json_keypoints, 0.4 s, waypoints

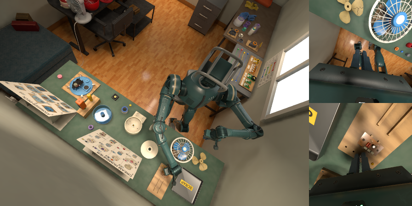R 602 -132 24, -1 0 -100, 37 -93 0, 8. L 366 93 230, -1 1 -100, -25 -97 0, 8. Base. Camera 606 -468 1273, -40 14 -91, -8 98 18
{"right": {"points": [602.8, -132.2, 144.0, 597.0, -119.3, 24.1, 607.4, -145.5, 24.0]}, "left": {"points": [367.3, 92.5, 350.5, 362.7, 79.7, 230.4, 369.7, 107.1, 230.5]}, "base": [0.0, 0.0, 0.000]}

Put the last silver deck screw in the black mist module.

{"right": {"points": [591.3, -149.2, 181.2, 585.4, -137.1, 61.2, 595.8, -161.9, 61.2]}, "left": {"points": [367.6, 92.5, 350.4, 363.0, 80.2, 230.4, 369.8, 106.5, 230.5]}}
